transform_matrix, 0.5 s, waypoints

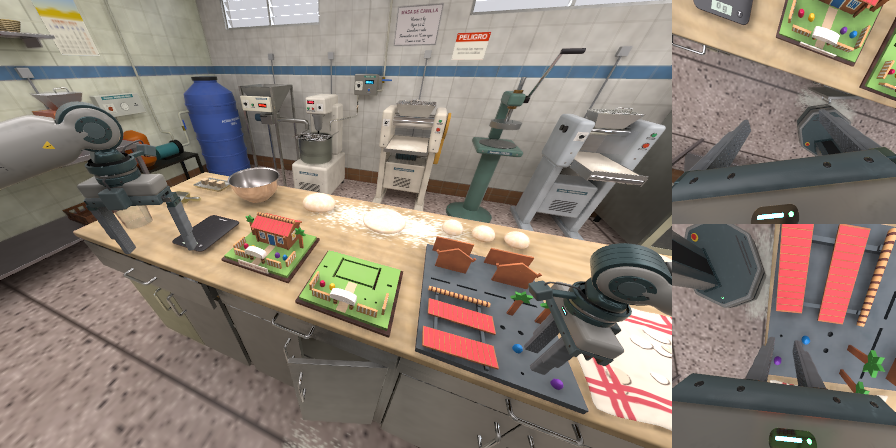R 331 -456 85, 0 1 -100, 89 -45 -1, 34. L 575 364 253, 0 0 -100, 0 -100 0, 128. Base. Camera 142 -9 593, 81 -7 -58, -9 -100 0
right matrix: 0.452 0.892 -0.001 0.331 0.892 -0.452 0.009 -0.456 0.007 -0.005 -1.000 0.085; gripper: 0.034
left matrix: 1.000 0.000 -0.002 0.575 0.000 -1.000 0.000 0.364 -0.002 0.000 -1.000 0.253; gripper: 0.128
base: 0.000 0.000 0.000

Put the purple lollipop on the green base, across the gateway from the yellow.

right matrix: 0.453 0.892 0.000 0.297 0.892 -0.453 -0.002 -0.508 -0.001 0.001 -1.000 0.061
left matrix: 1.000 -0.001 -0.002 0.575 -0.001 -1.000 0.001 0.365 -0.002 -0.001 -1.000 0.252
base: 0.000 0.000 0.001
